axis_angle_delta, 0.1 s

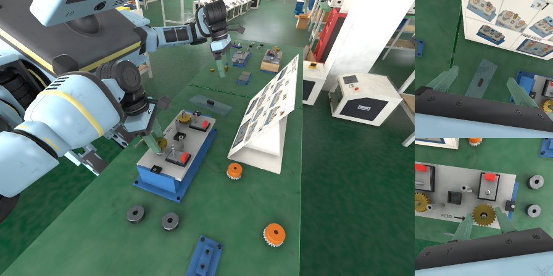R 409 -130 137, 25 9 -96, 36 -93 0, 51. L 481 320 196, 31 0 -95, 1 -100 0, 110. Base. Camera 683 -446 533, -25 68 -69, 93 36 2

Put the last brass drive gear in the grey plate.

right position: 0.0 0.1 -0.1; rotation: 0.90 0.03 0.44 0.1; gripper: 3.7
left position: 0.0 0.0 0.0
base: 0.0 0.0 0.0
